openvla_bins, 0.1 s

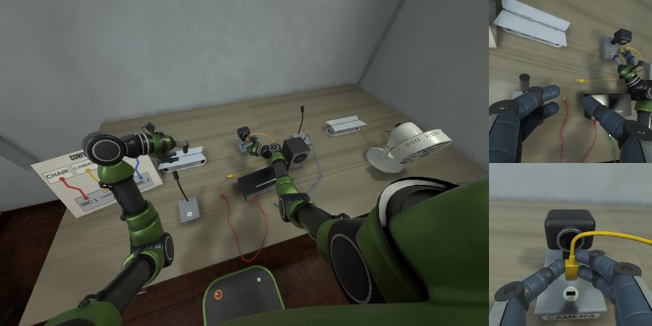R 22 -140 1032, -33 -50 80, 92 -36 15, 9, tips 0 -13 144, 12 11 146, -12 14 146. L -242 -35 605, 14 15 98, 89 -46 -6, 26, tips 0 22 146, 12 -21 146, -12 -21 147. Base. Camera 1562, 0 -63 -78

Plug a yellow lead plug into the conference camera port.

129 131 130 130 130 131 0 128 128 128 128 128 128 128 128 128 128 128 128 128 128 128 53 128 128 128 128 128 128 128 128 128 128 128 128
